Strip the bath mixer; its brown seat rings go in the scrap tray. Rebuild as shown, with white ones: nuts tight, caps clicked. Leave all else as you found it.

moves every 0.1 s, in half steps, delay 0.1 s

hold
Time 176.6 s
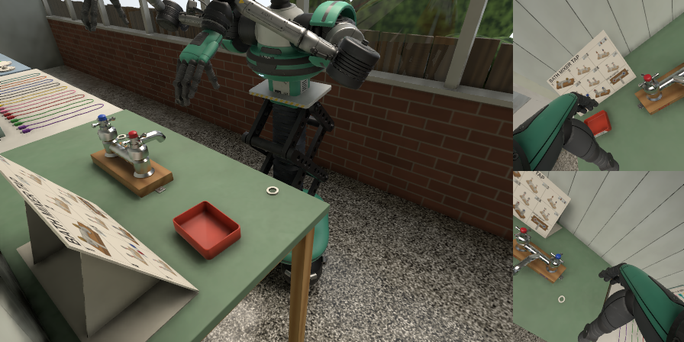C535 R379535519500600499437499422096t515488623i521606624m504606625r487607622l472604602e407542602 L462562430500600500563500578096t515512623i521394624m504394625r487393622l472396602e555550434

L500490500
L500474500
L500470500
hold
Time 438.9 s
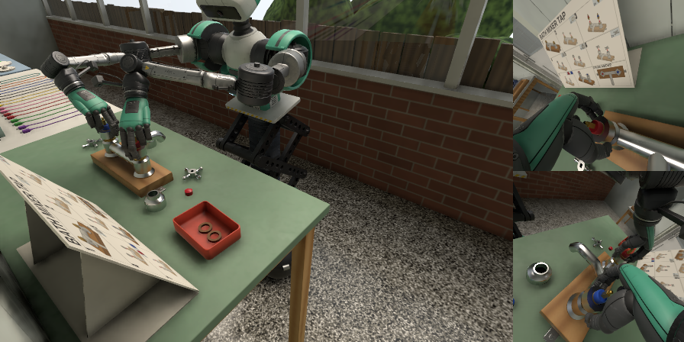C535 R379602461500600499592499460049t515515625i523579626m506578626r490541566l479539560e385566544 L413603433499600500489500599049t515485624i524421625m506422625r490460566l479461559e496565449

L502500501499498498500
hold
hold
R502500499t500505500i500495500m500495500 Lt500495500i500505500m500505500
R502500499500504500500t500510500i500490500m500489500 L500498500500502500500t500490500i500510500m500510500
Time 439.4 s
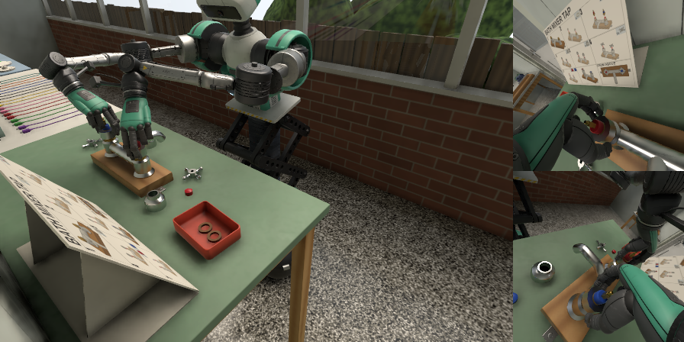C535 R379602462500600500592500461049t515515625i523579626m506578626r490541566l479539560e385566543 L413603433500600500488500599049t515485624i524421625m506422625r490460566l479461559e495565450

R502500501500508500500t500512500i500487500m500487500 L500498500500508500500t500488500i500512500m500512500
R501500502500516500500t500499500i500486500m500494500 L500498500500516500500t500501500i500512500m500512500
R498500501501540502500t501508498i500497499m500497498 L500500500500542500500t501495499i499502499m500501499
R498502501501568502500t502516497i499496498m500495497r500500497l501500498 L498500501500568500500t501486497i499503498m500502497r500499498l500500498e558500476
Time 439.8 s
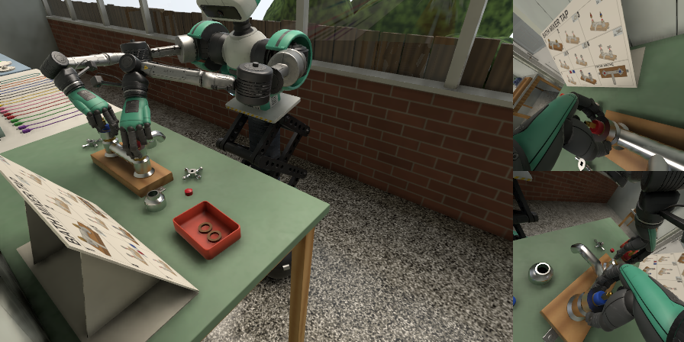C535 R380602461500600500589500454040t514515625i525570627m507571627r490541566l479539560e382567548 L413603433500600500496500600040t515485625i525430627m506431627r490460566l479461559e499565448

R497502503501596502500t503524495i498495497m499493496 L497500505502594499500t501478496i498505498m500503497r500500497l501500497
R499502502498610501500t502521496i498493498r500500497l501500497e458488597 L497500503502608499500t500479496i499507498m500505498r500500497
R500502500498612501500t503520496i498490498m500489497r500500497l501500497 L498500501501612502500i499510498m500508498r500500497l501499497
R502502501498606501500m500489497 L499500502501606502500t502482496r500500497e563514487
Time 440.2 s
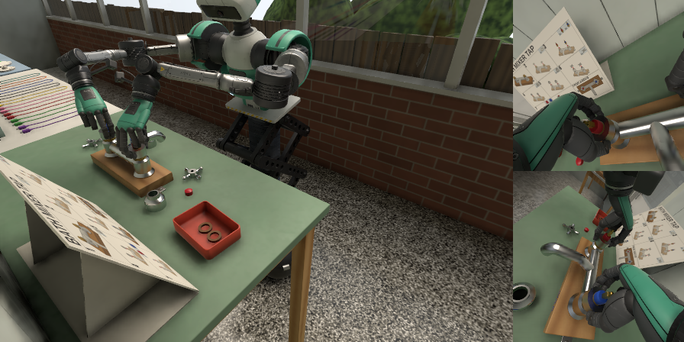C535 R379602461499600501540501408038t515519624i524572626m506573625r490540563l479539557e374565566 L413603433501600500559499581038t514481624i524427625m506428625r490460563l479461556e514568443

R501502502498604501500i499490498r500500497l500500498 L497500503501604502500r500500497l500500498
R501502502498602501500r500500497l500500498 L497500505500602500500r500500497l500500498
R501500502501604502500e511460480 L497500505502604501500
R500500500501608502500r500501497l500501498 L499500502502608499500r500499497l500499498
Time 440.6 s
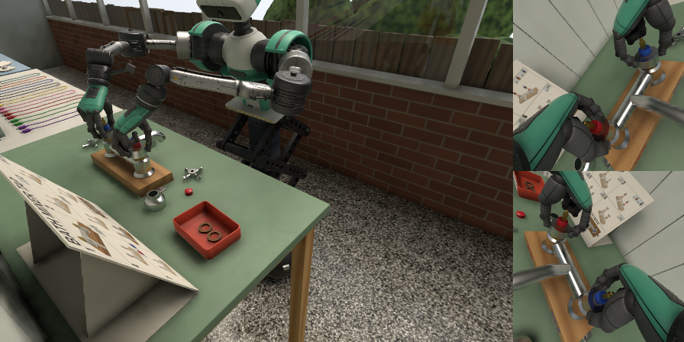C535 R379602461500600500469500405038t514519624i524572626m506573625r490540559l479539554e374558568 L413603433501600499598499521038t514481624i524428625m506429625r490460559l479460554e519571442

R500500500501614502500 L501500502500612500500
R500500500501616502500 L501500504500616500500
R500500500501612504500r499501499l500501499e546478410 L501500504502612499500r499499499l500499499
R500500500503602503500 L501500504502602501500
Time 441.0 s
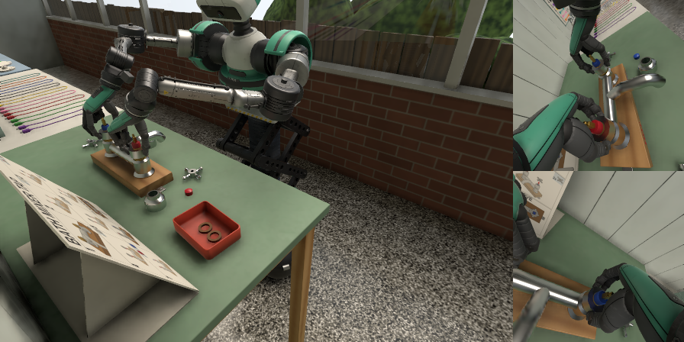C535 R379603461501600499411501454038t514519624i524572626m506572625r491541557l479540552e380553555 L412603433501600500584499446038t514482624i524428625m506429625r490459557l479459552e504573446

R501498502503578503500 L501498504500578500500
R502498499502542501500t504520496r500502499l500501499 L501498504500542500500r500498499
R502498499501514502500 L501498504498514499500
hold
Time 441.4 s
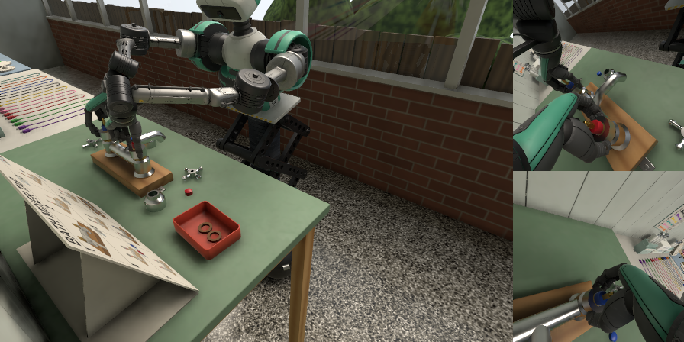C535 R379603461500600500400500498038t514519624i524572625m506572625r490543556l478541551e386553546 L412603434499600501552501415038t514482624i524429625m506430625r490457556l478458551e493570451

hold
L501498502500500500500
hold
hold
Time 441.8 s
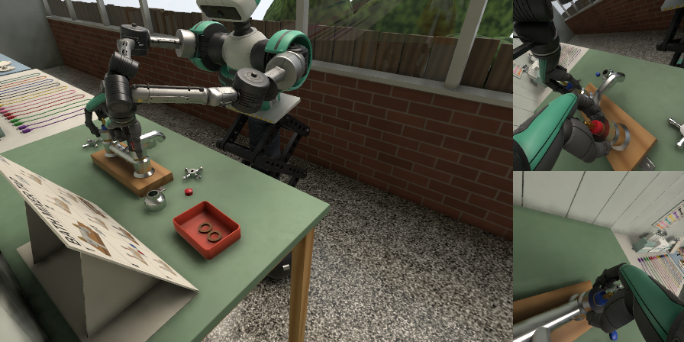C535 R379603461500600500400500498038t514519624i524572626m506572626r490543556l478542551e386553546 L412603434499600501552501414038t514482624i524429625m506430625r490457556l478458551e492570451

hold
Rt504514498i499493499m500492498 L502498501498498499500t502486498i499506499m500504499
R500498500500492500500t501504500i500498500m500498500 L502498501498490499500t501496500i500502500m500501500
R500500500502462499500t500499500i500501500m500501500 L502500499499462498500t500501500i500499500m500499500
R502500499502430499500t500499500i500501500m500501500 L502500499499428498500t500501500i500498500m500499500
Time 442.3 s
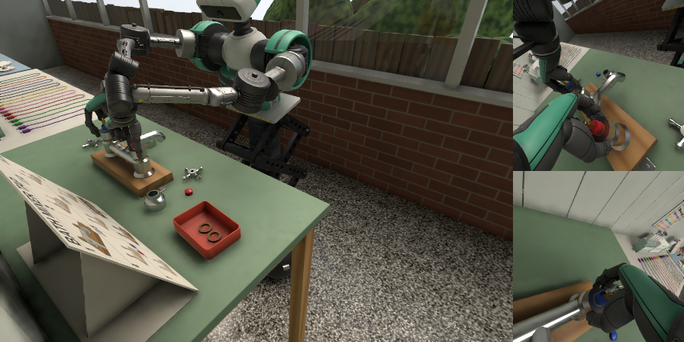C535 R379603461500600500400500494040t515518625i524572626m506573626r490543556l478542551e384553548 L412603434500600500556500417040t513484624i524429625m505429625r490457556l478458551e496572449

R501500502501404498500t499499500i500502500m500502500e457506576 L501500498498402499500t501501500i500497500m500498500
R501500502499388498500t499498500i500502500m500503500 L502498499498388499500t501502500i500497500m500498500e604506469
R501498504499384498500t500496500i500506500m500505500r500499502l500499501 L500498500498384501500t501503500i500495500m500494500r500501502l500501501
R501498502499386498500t500497500i500505500r500498504l500499504 L501498502499384502500t501501500r500502503
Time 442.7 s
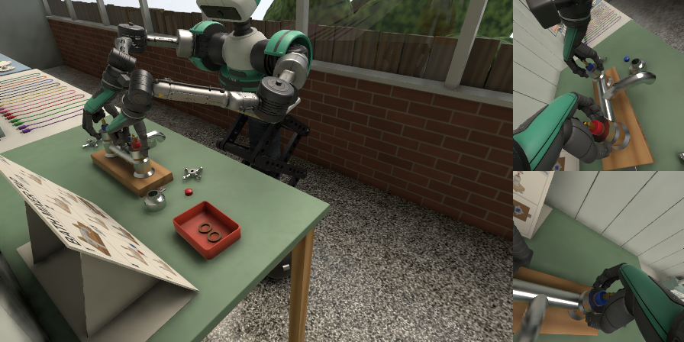C535 R380603461500600501427500432045t514515625i524575626m506576626r490543556l478542551e376556563 L412603434502600500596498471045t514486624i524425625m506427626r490457556l478459551e515574443

R500498500499390498500t501500500r500496505l500499503e482528547 L500500500499390502500t501499500r500502507l501502505
R498498501498394499500r500498506l501499505 L501498498499394502500m501498500r500500505l501501504
R498498501498396499500r500500504 L501498498499396502500r500501503
R498500499499396496500r500501503l500500503 L501500498498398501500r500500502l500500502e464478506
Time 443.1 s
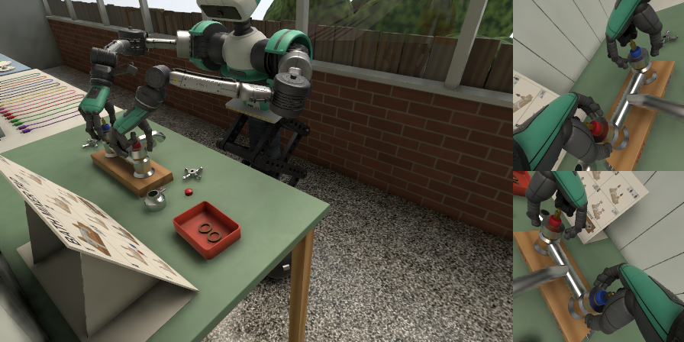C535 R380603462499600501494501400050t515514625i524579626m506579626r490540562l478540556e373562569 L412603433500600501589499545049t515486624i524422625m506421626r490459562l479460556e518570443

R497498497499394496500r500500502l500500502 L501500498498396499500r500500502
R499498498499388498500r500500502 L503498497498390499500r500500502l500500502
R502498499499388498500r500500502 L504498499498388499500r500500502l500500502e414484526
R502498501499396498500i500499500l501500501 L502498499498396499500
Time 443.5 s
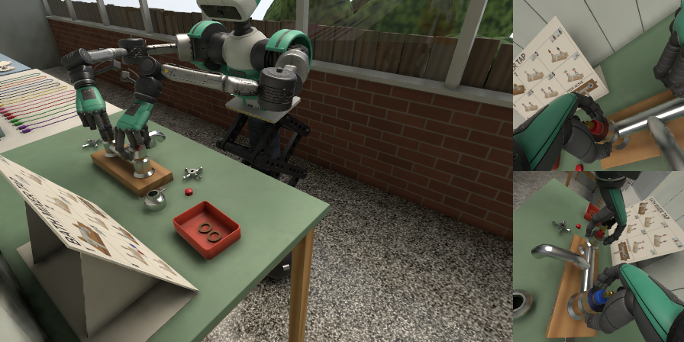C535 R379603461499600500564501423050t515515625i524579626m506579626r490540565l478540558e378568556 L413603433500600501534499594049t515485624i524422625m507421626r490459564l478461558e504567446

R502498501499418498500 L502498501498418499500r500501501
R502498501500454500500l500499501 L502498501499454498500l501500501
hold
hold
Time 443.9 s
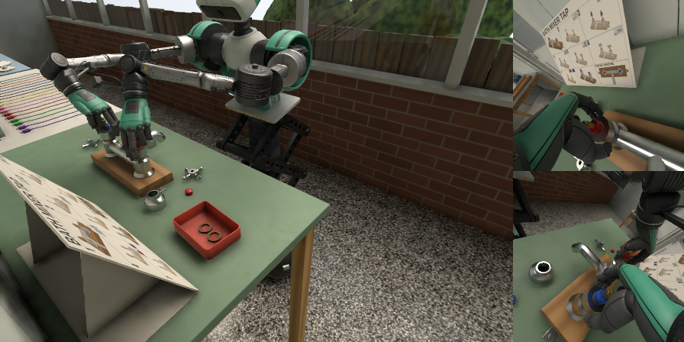C535 R379603461500600499592500461049t515515625i524579626m506579626r490541566l479539559e385567544 L413603433500600500487500599049t515485624i524422625m507421626r490460566l479461559e495566450

hold
hold
hold
L500500500
hold
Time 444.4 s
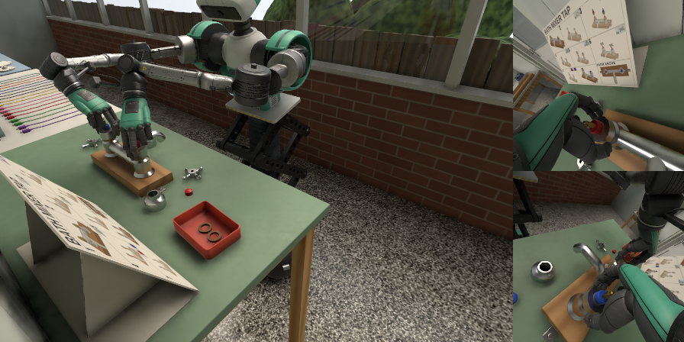C535 R379603462500600500592500461049t515515625i524578626m506579626r490541566l478539560e385567544 L413603433500600500487500599049t515485624i524422625m507421626r490460566l479461559e495566450

hold
Rt500505500i500494500m500494500 Lt500495500i500505500m500505500
R500500500500502500500t500510500i500489500m500489500 L500500500498504501500t500490500i500510500m500511500
R500500500500508500500t500512499i500486499m500487499 L500498500498508501500t500488500i500512500m500513500
R500498500499518498500t500499499i500495499m500490499e484498523 L502498499500516500500t500501500i500509500m500513500
R500500500500542500500t501508498m500497498r500500499 L500500500500540500500t501493498i499502499m500502498
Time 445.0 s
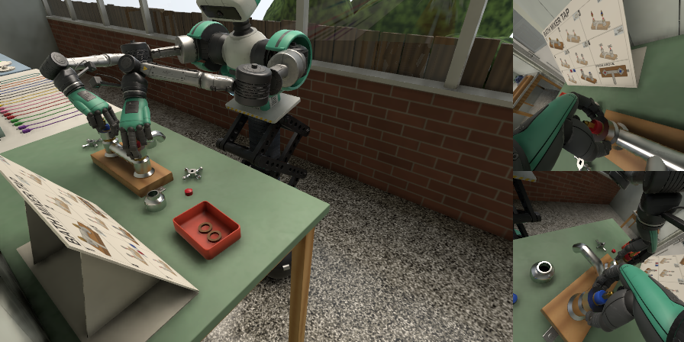C535 R380603462500600500591500458039t514517625i525571626m506572627r490541566l478539560e384567546 L413603433500600499491501600040t515483625i524428626m507429627r490460566l479461559e496566449

R498500501501568502500t502516497i498495498m500495497r500500497l501501497 L498500501500568500500t500485497i499504498m499503497r500500497l500500498e558498476
R496500501501594502500t502523496i498492498m500494497 L497500505500594500500t501477496i499506498m499504497
R498498501500608500500t501520496r500500497e463484591 L499498502500608500500t501479496m500506498r500500497l501500497
R500500500498612501500i498490498m500491497r500500497l501500498 L498498501500612500500i499510498m500508497r500500497
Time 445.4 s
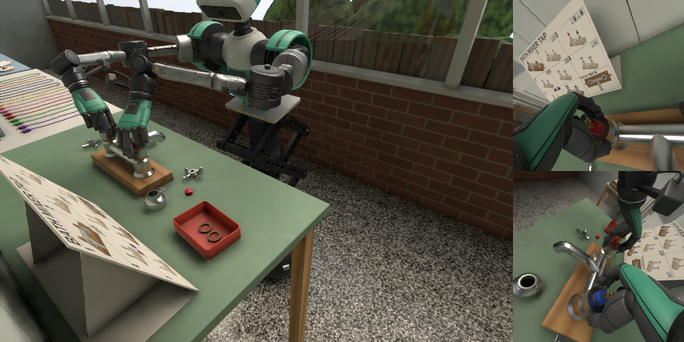C535 R379603461499600501558501418038t515519624i524572625m506573626r490541563l479540557e375566562 L413603433501600500541500591039t515481624i524428625m506428626r490460563l479461558e510567444

R501500502498608501500l500500498 L498498501502608499500r500500497l501500498
R501500502498604501500t502518496r500500497l500500498 L497500503502604501500r500500497l500500498
R501500502500602500500i499490498r500500497l500500498e504458505 L497500503502602501500r500500497l500500498e522516496
R501500502501604502500 L499498502501604502500
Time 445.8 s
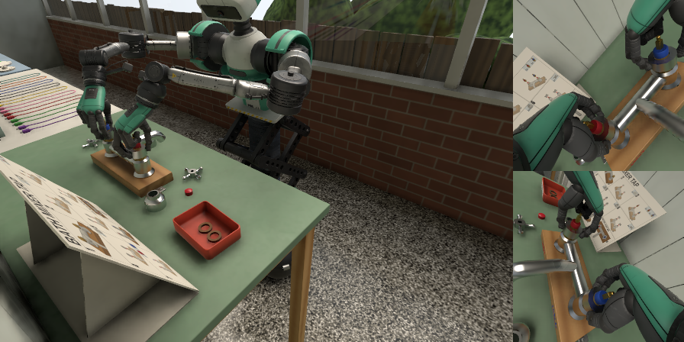C535 R379603461500600500487500401038t514519624i524572625m506573625r490540560l479540555e373559570 L412603433501600500592499538038t514482624i524428625m506429625r490460560l479461555e519571442

R500500500501608502500r500501497l500501498 L499498502500608500500r500499497l500499498
R500498500501614502500 L501498502500612500500
R498498501501616502500e538472419 L501500502500616500500
R498498501502614501500t504518496r499501499l500501499 L501500502502612501500t501481496m500507498r499499499l500499498
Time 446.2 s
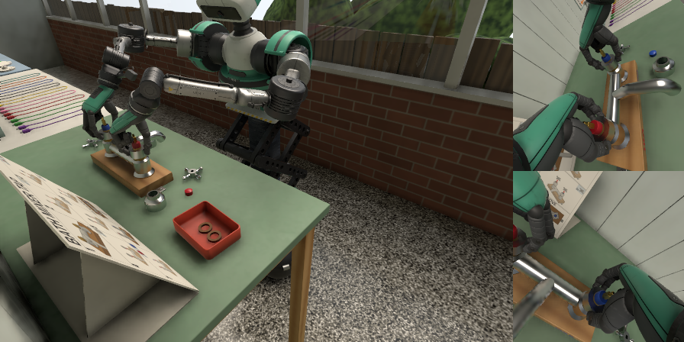C535 R379603461501600499422500437038t514519624i524572625m507573625r490541557l478541552e378553559 L412603433501600499593499464038t515482624i524428625m506429625r491459557l479460553e510574444

R500498500503602503500 L501498502502600499500
R501498502503578503500e541496432 L501498504500578500500
R501496502502542501500 L501498504498544501500t500481496r500498499
hold
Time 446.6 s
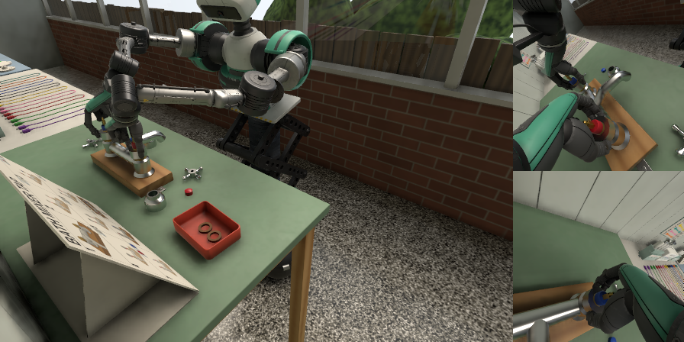C535 R379603461500600500400500495038t514518624i524571625m506572625r490542556l478542552e386552546 L412603434499600500554501416038t515482624i524428625m506429625r490459556l478459551e493571450

hold
Rt503516497i499492498m499493498r500501499 L501498502499498498500t500484497i499508498m500506498
R502498499500492500500t501507499i499497499m500497499 L501498502499490498500t500493499i500503499m500503499
R502498499500462500500t500499500i500501500m500501500r500499500 L500498500499462498500t500501500i500499500m500499500
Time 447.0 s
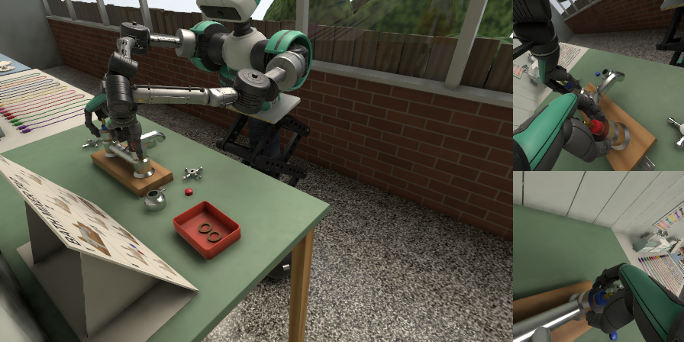C535 R379603461500600500400500497038t515518624i524571625m506572625r490542556l478542551e386552546 L412603434500600500553500415039t515482624i524428625m506429625r490457556l478459551e494571450

R501498502500430500500t500499500i500501500r500499500 L500498500500430500500e582516465
R501498502499404498500t500498500i500501500m500502500 L500500500500404500500t501501500i500498500m500498500
R501500502499390498500t499499500i500502500m500502500e457512585 L502500501498390501500t501501500i500497500m500497500
R501502504499384498500t499496500i500504500m500504500 L501500502498384501500t501504500i500495500m500495500r500501501l500500501
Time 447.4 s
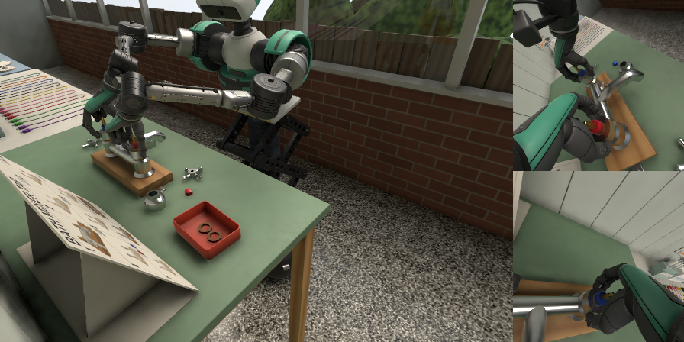C535 R379602461500600501415500448043t515516624i524573625m506575625r490542556l478542551e378553560 L412603433501600500588499452043t514485624i524426625m506427625r490457556l478459551e511573444

R501500502499386498500t499497500 L498498501501386502500t501503500i500495500m500495500r500502503l500501503e561480487
R501500502499390498500t500499500m500503500r500500501 L499498498501390504500t501501500r500502506
R500500500499394496500i500502500r500499502l500499501 L501500498499394502500t500498500r500500505l501502506
R500500500499396496500t500501500r500499503l500500503 L502500499499396502500r500501503l500500504
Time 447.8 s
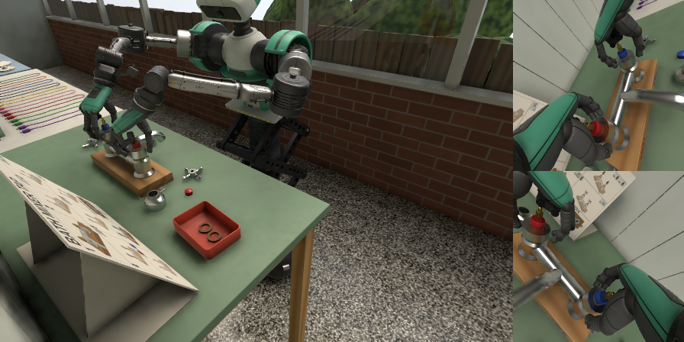C535 R379603462499600501477501403049t514513624i524577625m506578625r490541557l478542551e373559569 L412603433500600500596500529051t515487624i524421625m506422625r490459560l478460554e519569442

R498498499497396497500r500499507l500499504e502534477 L499498498500398500500r500500502l500500502
R498500499497394497500l500499502 L501500498500396500500r500500502l500500502
R500498500499390496500l501498504 L501498498499390498500r500500502e422478520
R502500501499388498500r500500502 L504500499499388498500r500500502
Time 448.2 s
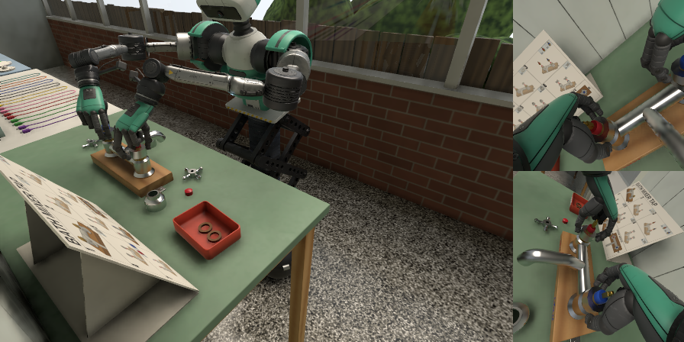C535 R379603462500600500548501412049t515514624i524578625m506579625r490540563l478540555e376566561 L413603433499600500553500585049t515485624i524421625m506422625r490459563l478460558e509566444

R502498499499396498500r500500502l501499504 L502498499499394498500r500500502l501500501
R504498499499418498500r500500502 L502500501499418498500r500500502
R504498501500456500500 L503500503499454498500
Ri499500500 Le484492509
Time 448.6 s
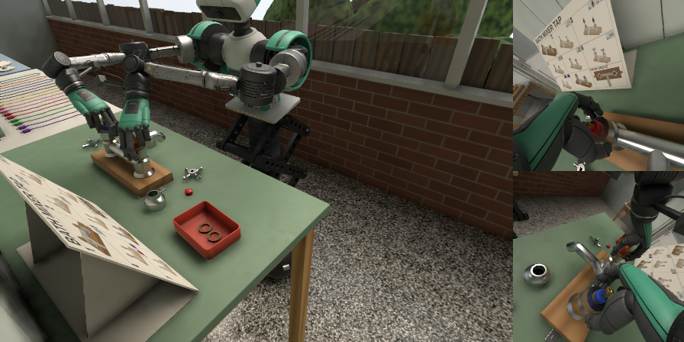C535 R379603461501600499591499459049t515514624i524578625m506579625r490540566l479539559e385567544 L413603433499600500491500600049t515485624i524421625m506422625r490459566l479461559e495565449

R501498502502498501500
R501500502
L500500500
hold
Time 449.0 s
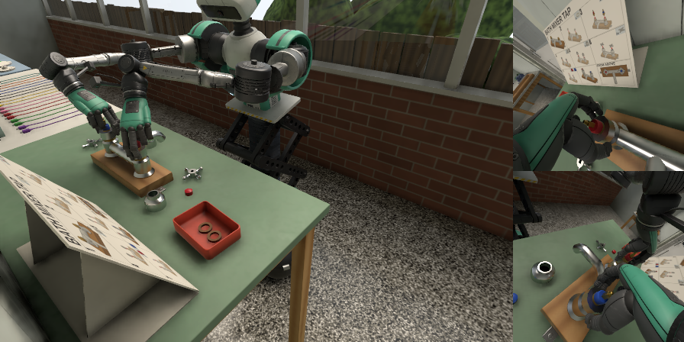C535 R379603462500600500592500461049t515514624i523578625m506579625r490540566l479539560e385566543 L413603433500600500488500599049t515485624i524421625m506422625r490459566l479461559e495564450

hold
hold
hold
Rt500505500i500496500m500495500 L500498500t500495500i500504500m500504500
R500500500498502501500t500510500i500490500m500490500 L500498500500502500500t500490500i500510500m500510500
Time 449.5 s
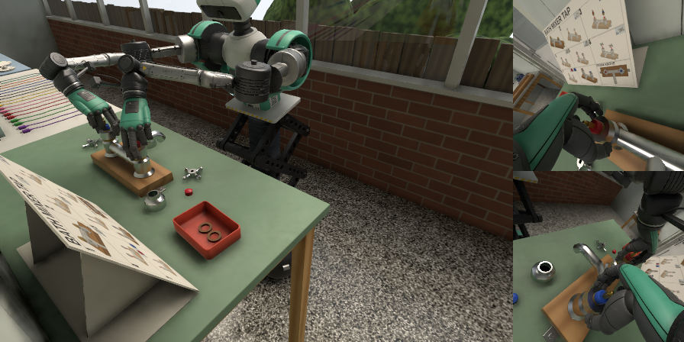C535 R379603462500600500592500461048t515515624i523578625m506578625r490540566l479539560e385566543 L413603433500600500488500599048t515484625i524422625m506422625r490459566l479461559e495564450

R500500500498508501500t500512500i500488500m500488500 L500498500500508500500t500488500i500512500m500512500
R500498500500518500500t500499500m500491500 L502498499500516500500t500501500i500512500m500512500
R500500500500542500500t501506499i500499499m500497498r500500499l500500499e467500553 L500500500500540500500t500495499i499501500m500501499
R498502501500568500500t502514497i499497498m500495497r500500497l500500498 L501500502500568500500t500486497i499503498m500502497r500500498l500500498
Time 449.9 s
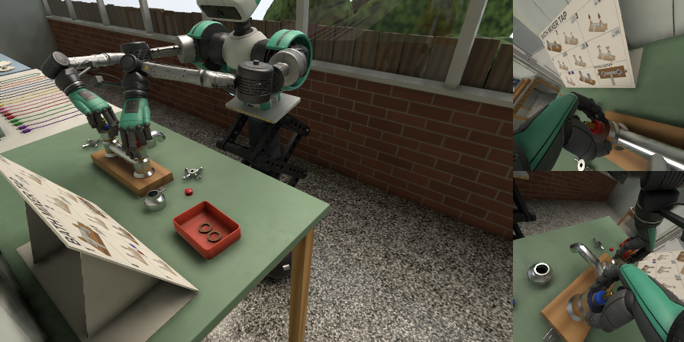C535 R380603461500600500586500448040t515515625i524571626m506571626r490540566l479539559e382567549 L413603432500600500501500600040t515485625i525429626m506430626r490459566l479461559e498564448

R497502503500594500500t502522496i499496498m500495497l501500497 L499500504500594500500t501477495i498504498m500503497r500500497
R498500501500608500500t502519496i499494498m500493497r500500497l501501497e462484594 L499500502500608500500t501480496i499507498m500506498l500500497e586512474
R500500500498612501500i499491498m499490497r500500497 L498498501500612500500i499510498m500509498r500500497
R502500501498608501500r500500497l501501498 L498498501502608499500r500500497l501499498
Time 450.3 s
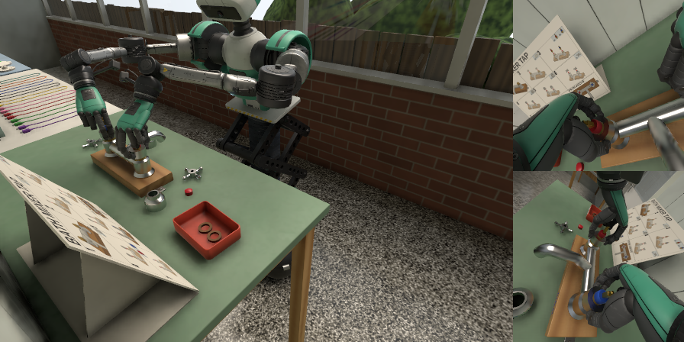C535 R379603462500600501532501405039t515519624i524573625m507573625r490540562l479540556e374564566 L413603433501600499566500575038t515481624i524427625m506428625r490459563l479460556e514566443

R502500501498604501500i499491499r500500497l500500498 L499500502502604501500l501499498
R501500502500602500500e505456505 L499500502502602501500r500500497l500499498
R501500502500604500500t503518497r500501497l500500498 L499500504501604502500
R500500500501608502500 L499500504500608500500t502481496r500499497l500500498
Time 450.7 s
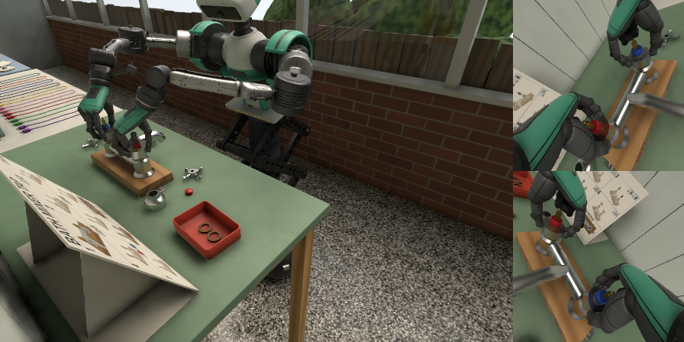C535 R379603462501600500461500408038t514519624i524573625m506573625r490540559l479540554e374556569 L413603433501600500599499512038t514481624i524427625m506428625r490459559l479459554e519571442

R500500500501614502500e528468436 L499500502500612500500
R500500500501618502500r500501498l500501499 L501500502502616499500r500499498l500499498
R500500500501614502500 L501500504502612499500e404492527
R500498500502600501500 L501500504500602500500r499499499
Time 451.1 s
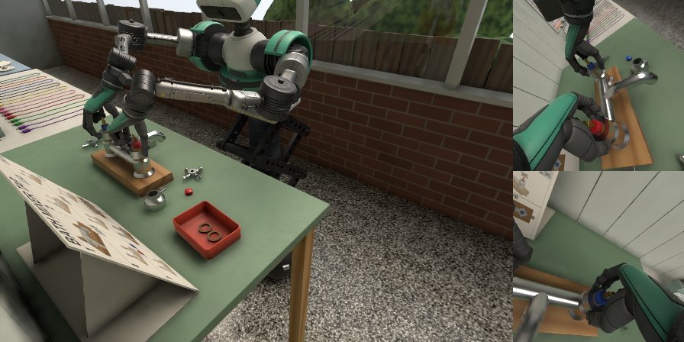C535 R379603461501600499407500463038t514519624i524572625m506573625r490541557l478541552e381551555 L412603433500600500579500438038t515481624i524428625m506429625r490458557l478458552e505573446

R501498502502578501500r499501499l500501499 L501498504500578500500
R501498502502542501500 L501498504500542500500
L501498504499514498500
hold
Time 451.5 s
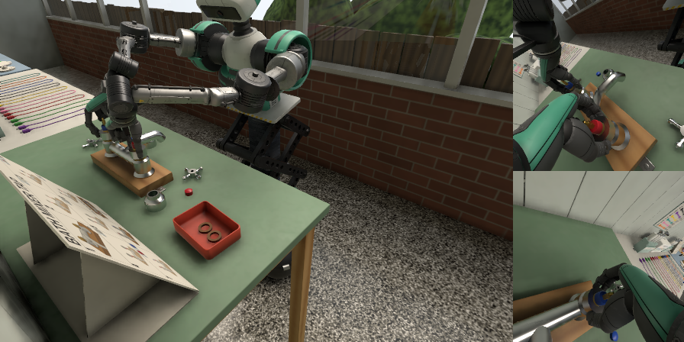C535 R379603461500600499400500497038t514519624i524572625m506572625r490542556l478542551e386551546 L412603434499600500552501415038t515482624i524428625m506429625r490458557l478458551e493570451

hold
R501498502500502500500 L501498502500500500500
hold
hold
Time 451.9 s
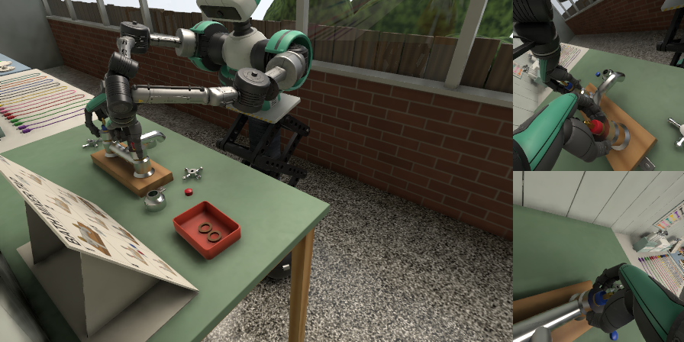C535 R379603461500600500400500498038t514519624i524572625m506573625r490542556l478542551e386551546 L412603434499600501552501414038t515482624i524428625m506429625r490458557l478458551e493570451

hold
R500498500500498500500t503513498i499494499m500494498r500501500 L501498502498498499500t500486498i499506499m500505498r500499499
R500498500502490501500t501504500i500498500m500498500r500501500 L501498502498490499500t500496500i500502500m500501500r500500499
R500500500500462500500t500499500i500501500m500501500r500499500 L501500502498462499500t500501500i500499500m500499500r500501500
R500500500500430500500t499499500i500501500m500502500r500499500 L500500500499430498500i500498500m500498500r500500501
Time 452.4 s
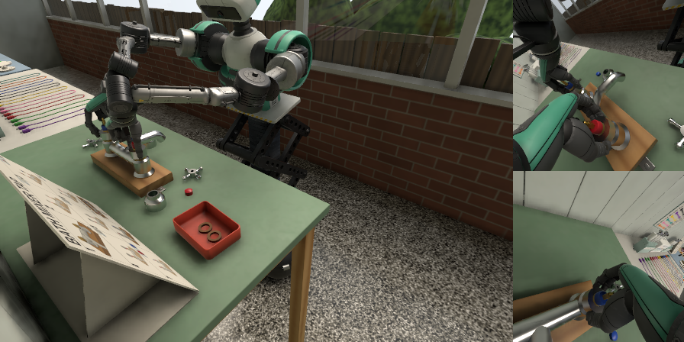C535 R379603461500600500400500493040t515518625i524572626m506573626r490543556l478542551e385551548 L412603434500600500556500417040t514483625i524428625m506429625r490458556l478458551e497571449

R501502502499404498500t499499500i500502500m500502500e456506579 L502500499499402498500t501501500i500497500m500498500
R501500504499390498500t499498500i500503500m500503500 L501498502500388500500t501501500i500497500m500498500
R501500504499386498500t500496500i500505500m500504500r500500502l500499501 L501498502498384501500t501503500i500495500m500494500r500501502l500501501e588488480
R501500504499386498500t500498500r500500504l500499504 L501498502499386502500r500502503l501502503
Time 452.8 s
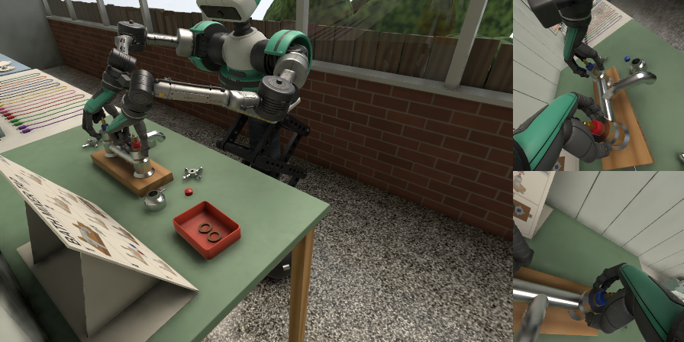C535 R379603461500600501427501432045t514515625i524575626m506576626r490542556l478542551e376554564 L412603434501600500596499471045t514485625i524425625m506426625r490458557l478458551e515573443

R501500502499390498500r500499503l500499503e480528549 L500498500499392502500t501500500r500503504l501503504
R500498500498394499500t501501500r500499506l501499505 L501500498499396502500t500499500r500501506l501501505
R500498500498396499500 L501500496498396501500
R498500501499398496500r500500504l500500503 L501498498498396501500l500500503e462476506
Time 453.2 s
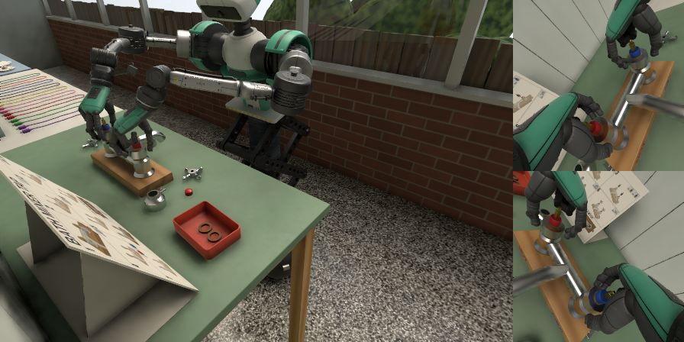C535 R380603462499600501494501400049t515514625i524579626m506579626r490541562l478540556e373561569 L413603434500600500589500545050t515486625i524421625m506421625r490460563l479461556e518568443

R498500499499394496500r500500502l500500502e509550452 L501498498500394500500r500500502
R499500498499388496500r500500502 L501498498500390500500l500500502
R500500500499388498500 L501500498498388499500
R502498501499396498500l501500501 L502498499498396499500e412488533
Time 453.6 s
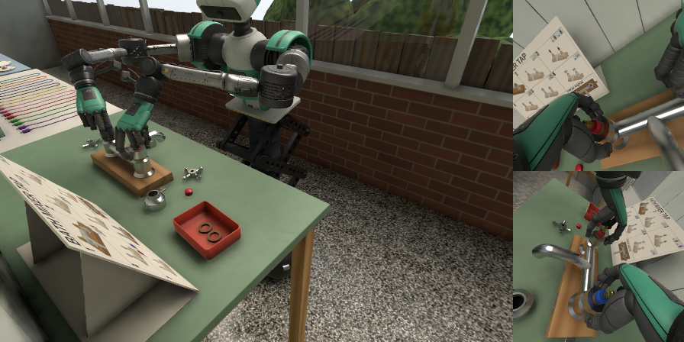C535 R379603462500600500564501423049t515514625i524579626m506579626r490541565l478540559e377568556 L413603433499600501534499594050t515486625i524421625m506421625r490460566l479461559e505565446

R504498501499418498500 L504498501499418498500
R504496501500456500500l501499501 L504498501499456496500
L502500501499484496500
L501498502
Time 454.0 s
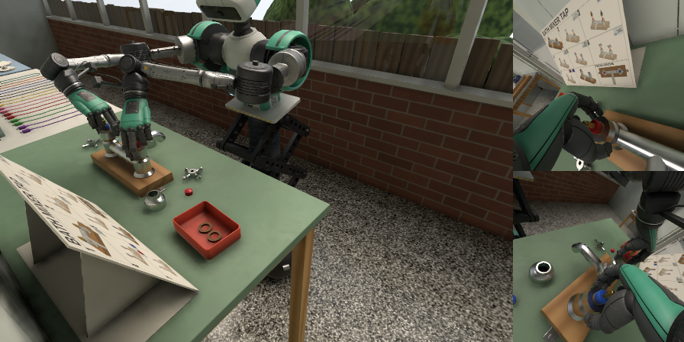C535 R379603462500600500592500460049t515514625i524579626m506579626r490541566l479539560e384567544 L413603433500600500488500599050t515486625i524421625m506421625r490460566l479461560e495564450

R501500502502500499500 L501498502500500500500
hold
hold
hold
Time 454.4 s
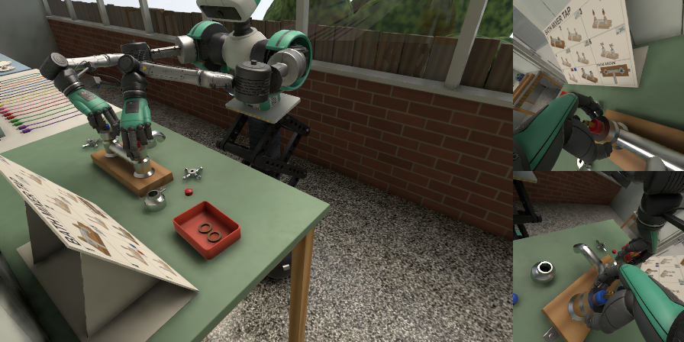C535 R380603462500600500592500461049t515514625i524579626m506579626r490541566l479539560e385567544 L413603433500600500487500599050t515486625i524421625m506421625r490460566l479461560e495564450

hold
hold
L501500502
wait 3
Rt500505500i500495500m501495500 Lt500495500i500505500m501505500
R500500500498502501500t500510500i500489500m501489500 L502498499500502500500t500490500i500510500m501510500
R500500500498508501500t500512500i500488500m500487500 L502498499500508500500t500488500i500512500m500512500
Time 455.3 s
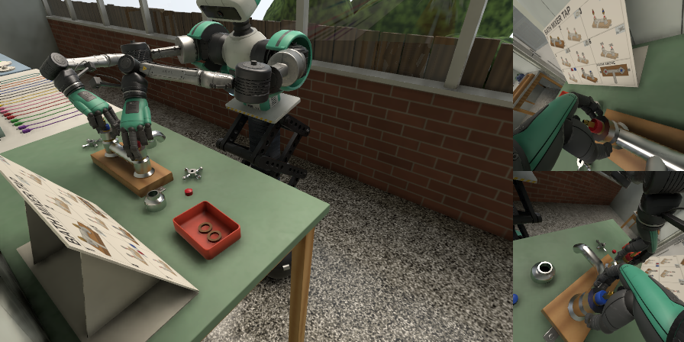C535 R380603462500600500592500460044t515517625i524576626m506576626r490541566l479539560e384567544 L413603433500600500488500599045t515484625i524424625m506424625r490460566l479461560e495564450

R500500500500516500500t500499500i500490500m500494500 L500498500500516500500t500501500i500506500m500512500
R498500501500536500500t501513497i499495498m499494497r500500499l500500499 L500500500500536500500t500492498i499503499m500502498
R496502501501558502500t503528492i498491496m499489494r500500497l500500497e462506565 L498502501500560500500t501478494i498509497m500507496r500499498l500500498
R494502502501584502500t504539487i497486495m499485493l501500497 L497500503500586500500t502464489i498514496m499511494r500500497l501500497
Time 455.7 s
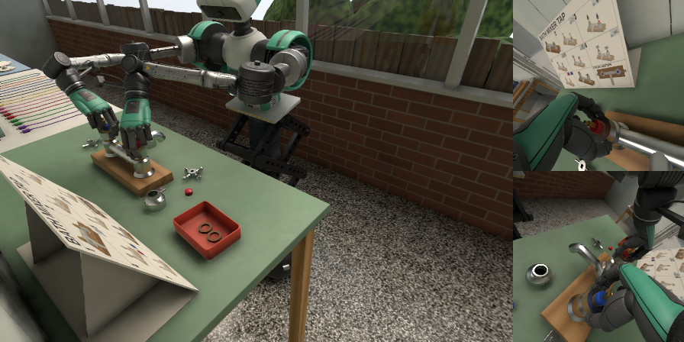C535 R380603462500600500583500445039t515517625i525571626m506572626r490540565l479539559e379568552 L413603433500600500506500600039t516483625i524428626m507430626r490460566l479461560e501565447

R498500499500602500500t503535489r500500497e461488592 L498500501502604499500t503464489i498517496m499514495e584506474
R500500500498610501500i497482496m500482494r500500497l501501497 L498500501502610499500t504465489i498519495m499516494r500500497l501499497
R500500500498606501500t502534489 L497498503501606502500r500500497
R498500501498594501500r500500497l500500498 L497498503501594502500l500500498
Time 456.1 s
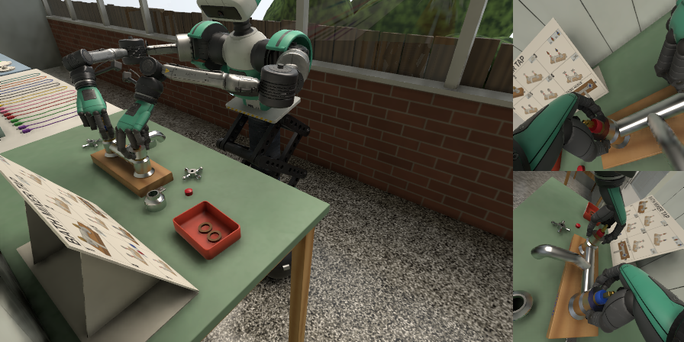C535 R379603462499600501528501404037t516520624i524572625m506573625r490540561l479539555e373565568 L413604433501600500570499572037t514480624i523427625m505429625r490460562l479460556e516567443

R498500501498578501500r500501497l500500498e499470517 L497500503501580502500r500500497l500500498
R498500501498550501500 L497498503501550502500
L497498503500522500500r500499497l500499498
Rr500501498l500501498
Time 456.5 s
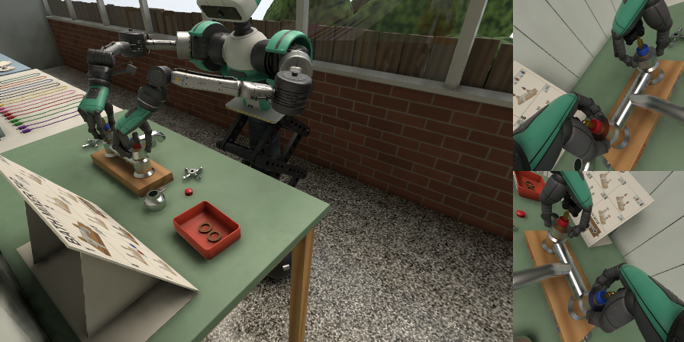C535 R380603461499600499483499401037t515520624i524571625m507572625r490541558l479540553e373561570 L413604433500600500595500533037t514480624i523428625m505429625r490460559l479460553e520570442

hold
R498500501500502500500 Lr500499499l500499498
R498500501500510500500t504535488i498483495r499501499l500501499 L499498502500508500500
R498500501500520500500 L499498502500520500500
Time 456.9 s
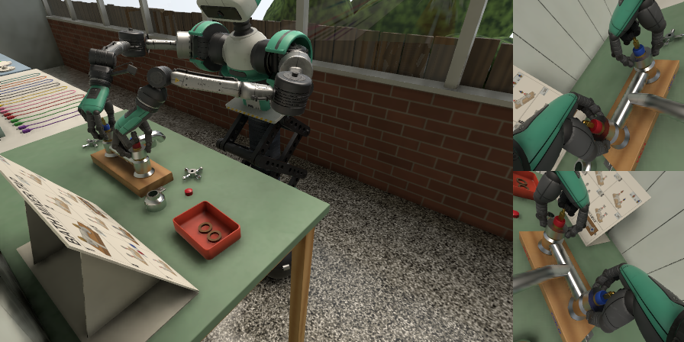C535 R380603461499600499480499402037t515520624i524571625m507572625r490542557l478541551e373561570 L413603433500600500595500530037t514480624i523428625m505429625r490459557l478458551e520570442

R498500501500526500500 L499498502500526500500r499499499
R498500501500528500500 L499500504500526500500e498498501
R496500501500532500500 L499500504502532499500
R496500501500538500500 L499498504501538498500
